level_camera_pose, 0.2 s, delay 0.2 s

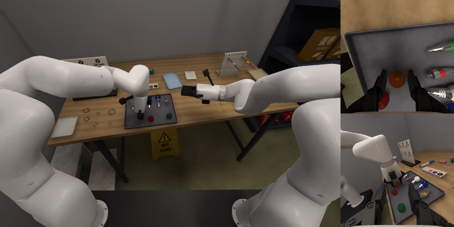R 80 462 559, -99 3 16, 17 34 92, 47. L -164 610 544, -14 99 -1, -6 0 100, 45. Camera 644, 0 75 66, 100 0 0
R520616390401503516517534592047 L459652386486599499494500600045

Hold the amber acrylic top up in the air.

R520616390401503517517534592047 L459652386486599499495500600005
